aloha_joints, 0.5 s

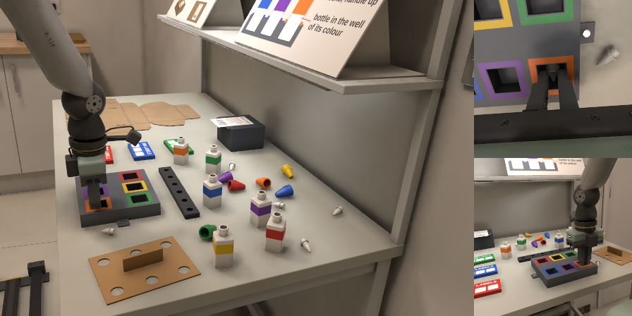R joints -6 12 14 143 -7 25 26, 329 99 29, 1 0 -100, 0 -100 0, 12. Torso joints 466. Base. Camera 292 -695 465, 37 84 -39, 92 -38 5
[-0.108, 0.213, 0.238, 2.490, -0.122, 0.442, 0.450, 0.11, 0.466, 0.000, 0.000, 0.000]

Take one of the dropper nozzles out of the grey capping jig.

[-0.067, 0.233, 0.281, 2.494, -0.156, 0.427, 0.481, 0.12, 0.466, 0.000, 0.000, 0.000]
